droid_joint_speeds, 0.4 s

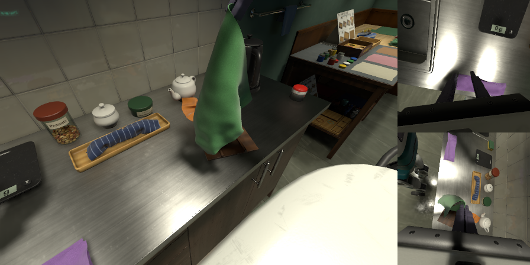R joints 14 134 11 92 -27 87 102, 379 -344 1310, 33 32 -89, 94 -6 33, 2. L joints 110 56 -98 100 103 -97 -116, 456 294 1053, -1 0 -100, 34 -94 -1, 42. Torso joints 383. Base. Head -40 42. Camera 134 -54 1359, 57 -48 -67, -64 -77 0

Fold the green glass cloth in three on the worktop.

[-0.40, 0.05, 0.60, 0.11, 0.08, -0.14, 0.48, 0.97, 0.00, 0.00, 0.00, 0.00, 0.00, 0.00, 0.00, 0.67, -0.002, 0.000, 0.000, 0.000, 0.00, 0.00]
